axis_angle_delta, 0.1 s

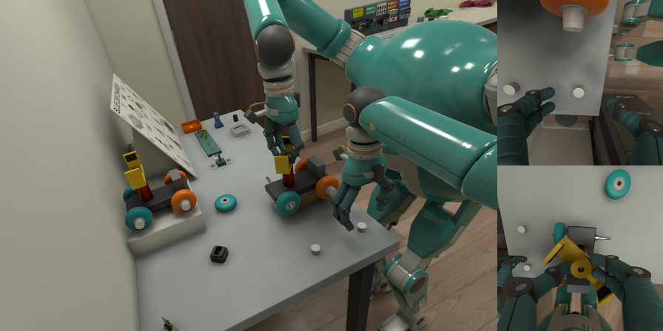R 436 -2 152, 0 0 -100, 11 -99 0, 30, tips 0 -24 145, 12 23 146, -12 24 147. L 348 160 48, 0 7 -100, -100 1 0, 72, tips 0 45 145, 12 -44 147, -12 -44 146. Base. Camera 679 493 489, -24 -80 -54, -91 38 -16

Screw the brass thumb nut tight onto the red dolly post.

right position: 0.0 0.0 -0.1; rotation: 0.00 0.00 1.00 1.0; gripper: 3.3; thumb: 0.0 -0.1 0.0; index: 0.0 0.1 0.0; middle: 0.0 0.0 0.0
left gripper: 7.2; thumb: 0.0 0.0 0.0; index: 0.0 -0.1 0.0; middle: 0.0 -0.1 0.0
base: 0.0 0.0 0.0
